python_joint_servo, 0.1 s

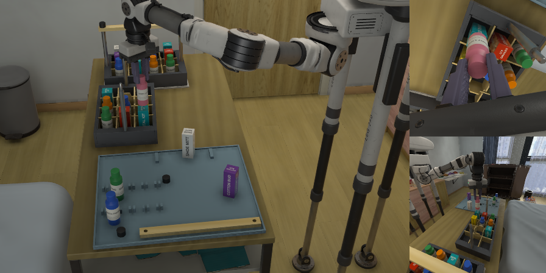R joints -40 109 88 91 -109 -92 3, 775 -70 214, 0 0 -100, 81 59 0, 23. Torso joints 635. Base. Camera 747 1297 959, -10 -81 -58, -99 12 0
arm.servo_j([-0.692, 1.910, 1.540, 1.580, -1.906, -1.597, 0.046])
arm.gripper.move(0.023)
torso.move(0.635)
base.move(0.000, 0.000, 0.000)

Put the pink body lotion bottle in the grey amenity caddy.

arm.servo_j([-0.616, 1.931, 1.579, 1.517, -1.927, -1.584, -0.123])
arm.gripper.move(0.020)
